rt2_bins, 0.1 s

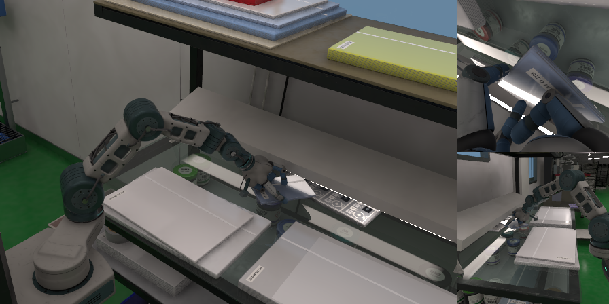R 734 -253 894, 58 -40 -71, 59 81 3, 125, tips 0 -67 157, -24 0 98, 0 77 163, -31 0 158. Camera -451 -869 1806, 71 49 -51, 60 -80 6

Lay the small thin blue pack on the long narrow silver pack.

0 131 112 124 128 128 121 80 128 128 128 128 128 128 128 128 128 128 128 128
